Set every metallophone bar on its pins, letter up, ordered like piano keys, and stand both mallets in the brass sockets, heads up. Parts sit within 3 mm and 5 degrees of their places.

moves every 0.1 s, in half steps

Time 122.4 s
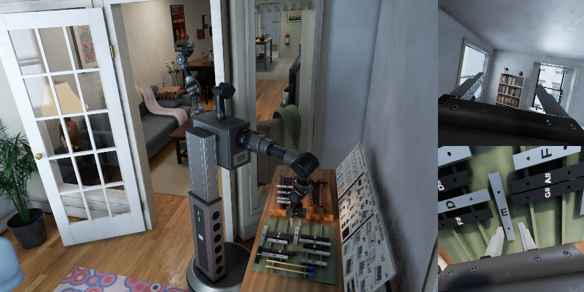C524 R591801615500600500405500531032e587679577 L433554812498467406400503501110e437638839

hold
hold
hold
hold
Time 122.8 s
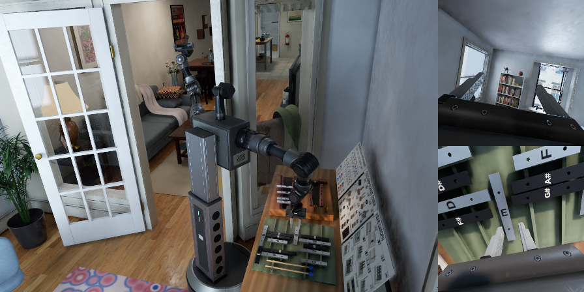C524 R591801615500600500405500531032e587679576 L432554812498467406400503501110e438638839

R499506497
R499510493
R500512491
R500512491
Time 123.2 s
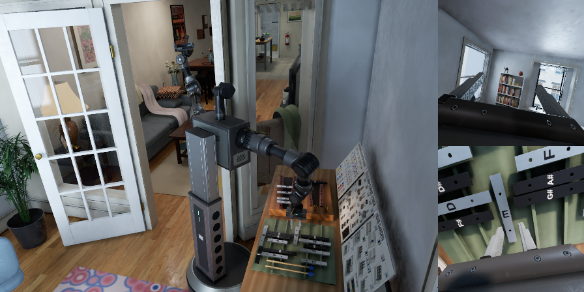C524 R592802614500600500405500531032e588679577 L432554812498467406400503501110e438638839

R501512492
R500514491
R500514491
R500512491
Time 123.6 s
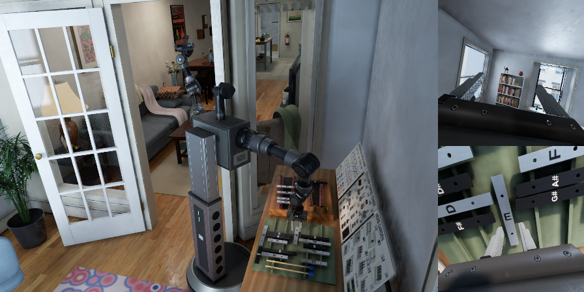C524 R592804613500600500405500531032e589680577 L433554812498467406400503501110e438638839

R500512491
R499512493
R499514497
R498514499
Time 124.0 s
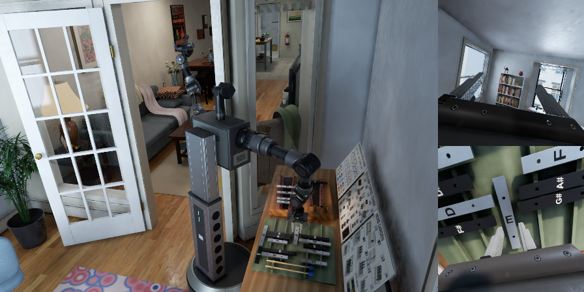C524 R593806612500600500405500531032e590681578 L432554812498467406400503501110e438638839

R497516501
R496516498
R496516498
R496514498
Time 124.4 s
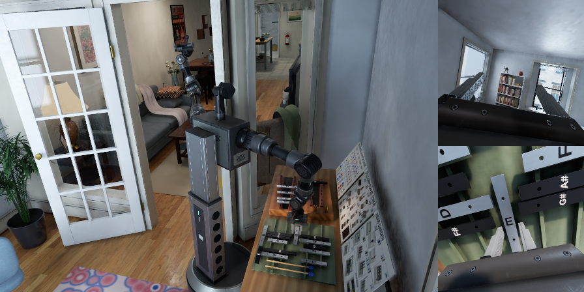C524 R593809612500600500405500531032e592683580 L432554812498467406400503501110e438638839

R496514500
hold
R498506499
hold
hold
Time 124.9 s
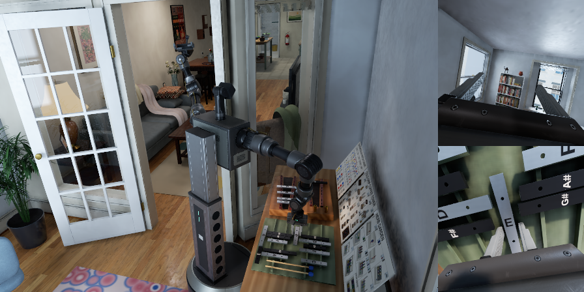C524 R593810612500600500405500531032e593684581 L432554812498467406400503501110e438638839

hold
R496502498500500500480
hold
hold
hold
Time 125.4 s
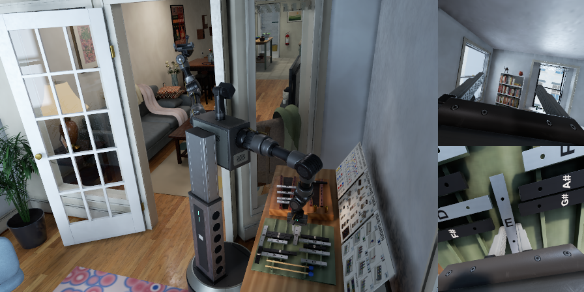C524 R592810612500600500405500531021e593684581 L432554812498467406400503501110e438638839

hold
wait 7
R498486499
R498458499
R497426501
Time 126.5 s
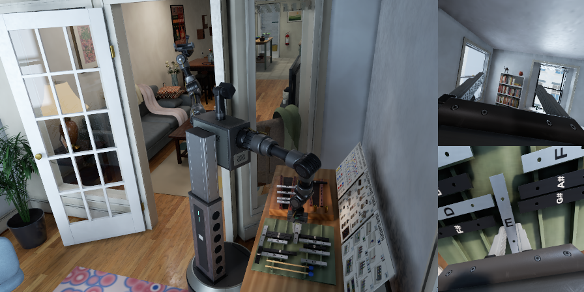C524 R593804612500600500405500531021e590681579 L433554812498467406400503501110e437638839

R496402500
R496402514500496500500
R499420537500488500500
R501450562500478500500
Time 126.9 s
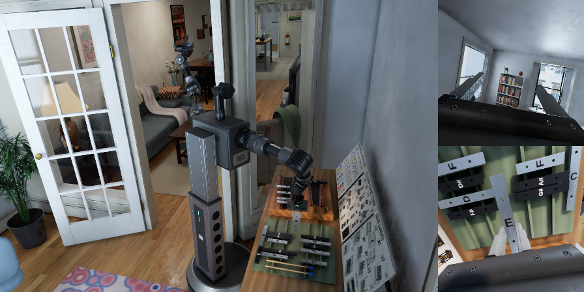C524 R593786617500600500404500526021e579673572 L432554812498467406400503501110e438638839

R504476579500468500500
R506494590500464500500
R503502600500460500500
R502504604500460500500
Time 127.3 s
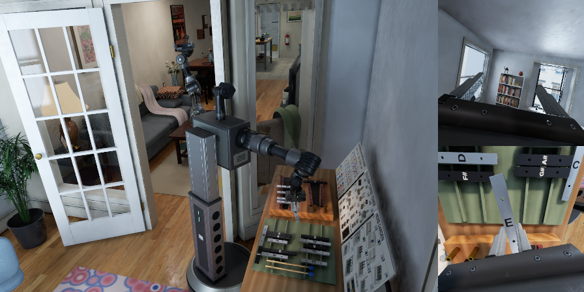C524 R594785635500600500400500501021e591679579 L433554812498467406400503501110e438638839

R501502606500460500500
R504502605500460500500
R504502605500460500500
R504502605500460500500
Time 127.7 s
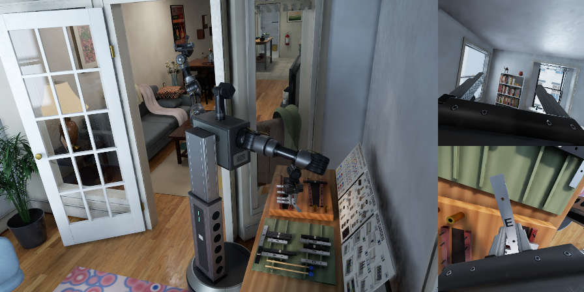C524 R595785656500600500403500474021e609690598 L433554812498467406400503501110e437638839

R502502604500462500500
R503502606500462500500e569522640
R503502606500462500500e563496649
R504500605499460497500e554482649
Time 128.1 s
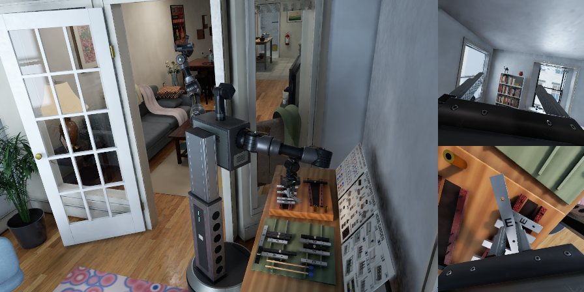C524 R597785677500600500414500450021e622695623 L433554812498467406400503501110e437638839

R504498605501460498500e538472644
R504500605500460500500e525482634
R504500603500460500500e515486623
R503500602500460500500e506496614
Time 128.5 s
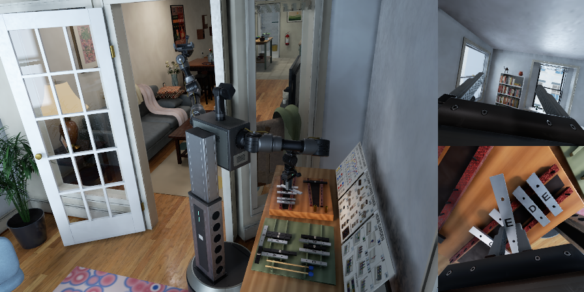C524 R598785698500600500431500428021e628691648 L432554813498467406400503501110e437638838

R502500604501462498500
R502500604500462500500
R504500605500460500500
R503498600501460498500
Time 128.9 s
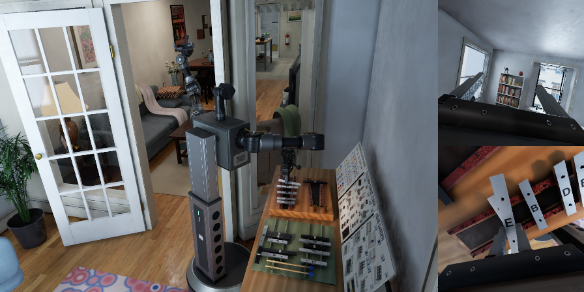C524 R600785719500600499453499412021e627690668 L432554812498467406400503501110e437638838

R502500593501462498500
R501504581503466499500
R500514568502472501500
R500526548500482500500
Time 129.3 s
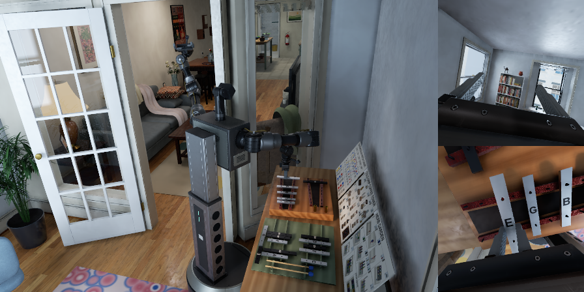C524 R600786735500600500473500404021e624691683 L432554813498467406400503501110e437638838

R500538530501492498500
R498534514
R498520504
R499506497500500500500
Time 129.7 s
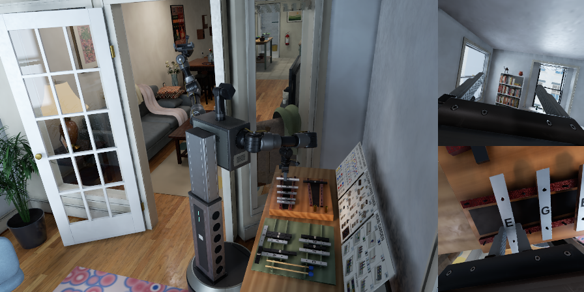C524 R601792738500600500475500403021e622695687 L432554813498467406400503501110e437638838

hold
hold
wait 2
R496498498
R496496498
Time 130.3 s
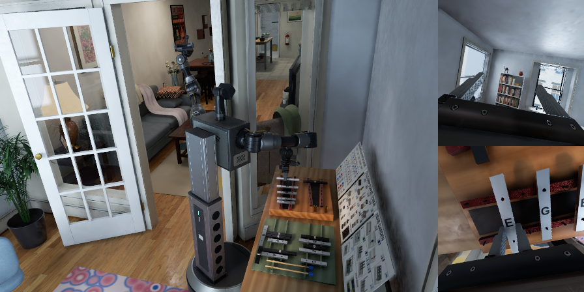C524 R601792738500600500475500403021e622695687 L432554813498467406400503501110e437638838

hold
hold
hold
R499502497
R499506497
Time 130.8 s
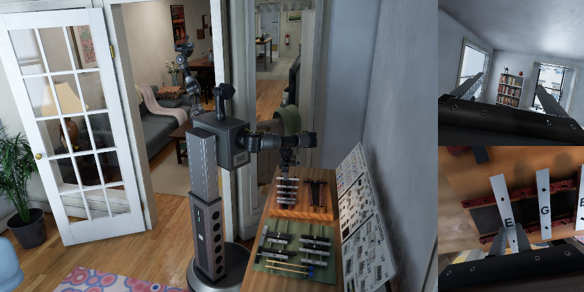C524 R601791738500600500476500403021e622695687 L432554813498467406400503501110e437638838

R497510497
R497512497
R496512498
R498512499
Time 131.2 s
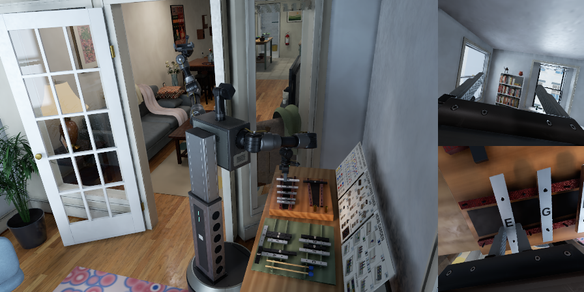C524 R601793738500600500476500403021e621696687 L432554812498467406400503501110e437638838

R497514497
R497514497
R497514497
R498510499
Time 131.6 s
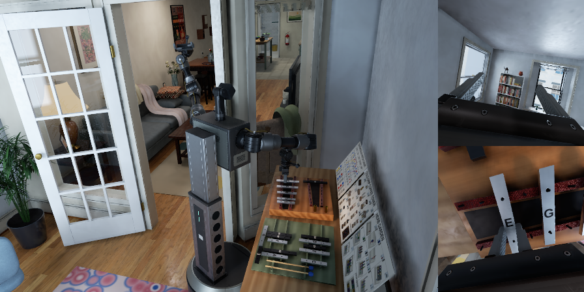C524 R601796738500600500475500403021e621698687 L432554812498467406400503501110e437638838

hold
hold
hold
R499502497500500500510
R499502497500500500507
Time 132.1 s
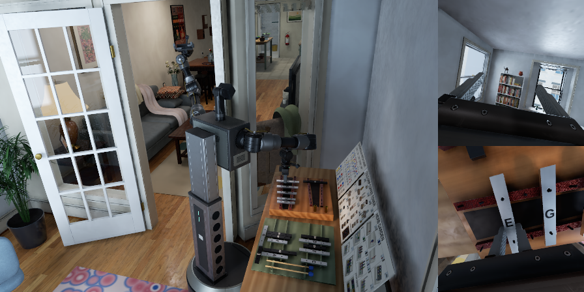C524 R601796738500600500476500403021e621698687 L432554812498467406400503501110e437638838

hold
hold
R496498498
R496472498e500478511
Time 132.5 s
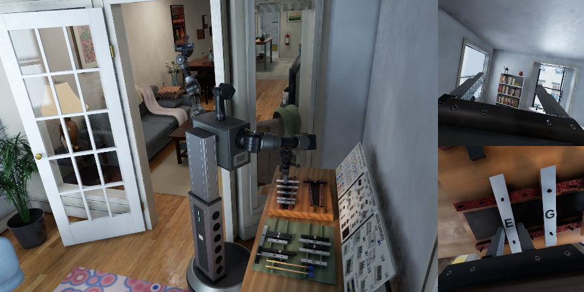C524 R601796738500600500475500403028e621698687 L432554812498467406400503501110e437638838

R496444494
R502436466
R503452429
R508474398
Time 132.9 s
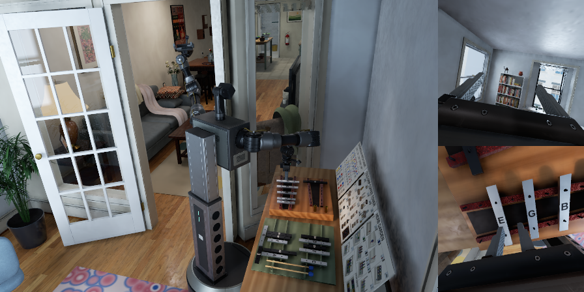C524 R601785729500600500476500403028e624690681 L432554813498467406400503501110e437638839

R510492384499502502500
R510504380
R510506380e512498396
R509504381e505498391
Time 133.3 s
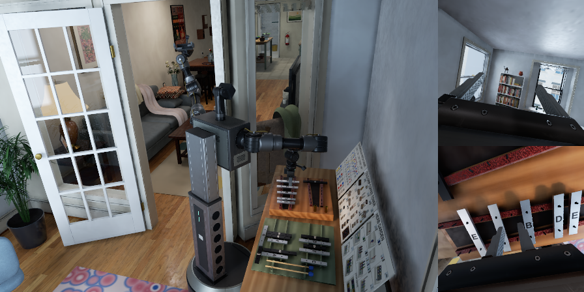C524 R604785706499600500475500403028e628690659 L433554812498467406400503501110e437638839

R509502381500502500500e499494385
R508504379
R510504380
R511506378
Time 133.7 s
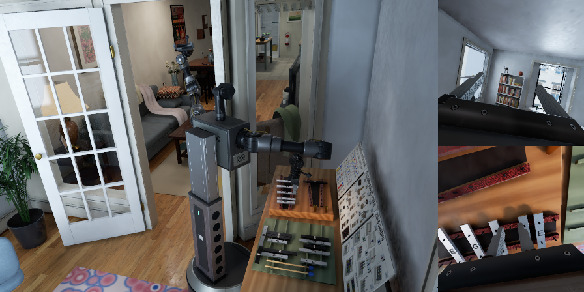C524 R606786683499600500474500403028e626689634 L432554812498467406400503501110e437638838

R510504380499502502500
R509504381
R510504380500502500500
R509504381
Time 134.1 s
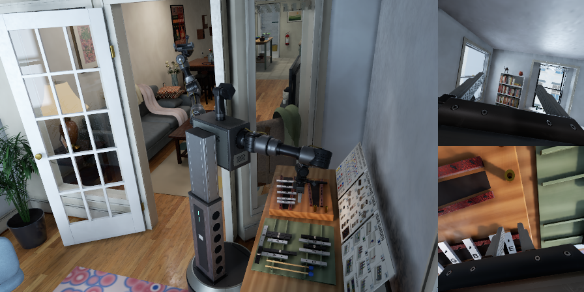C524 R608786659498600500473500404028e615687607 L432554812498467406400503501110e437638839

R512504380500502500500
R512504380
R510504380
R510504380500502500500
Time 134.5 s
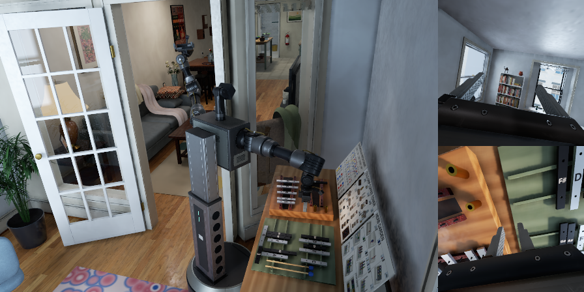C524 R610787635498600500472500404028e598684585 L433554812498467406400503501110e437638839

R510504384
R509504381e437494454
R509504381500500500500e442496463
R510512384e455500473
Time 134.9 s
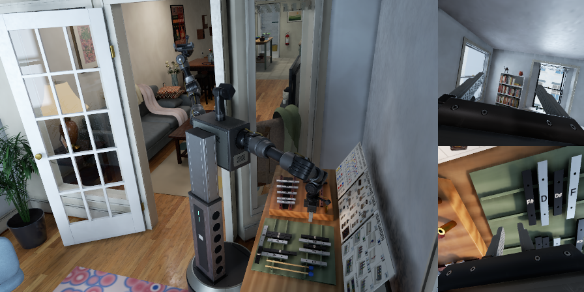C524 R613787612498600501471500404028e582681573 L432554812498467406400503501110e437638838

R510522390500502500500
R507540420
R505552454
R501544483
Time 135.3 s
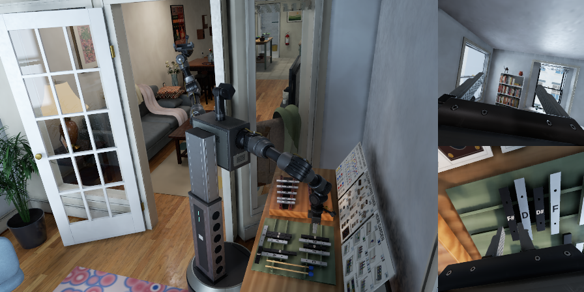C524 R614795598497600501470500405028e578681571 L432554812498467406400503501110e437638838

hold
hold
hold
hold
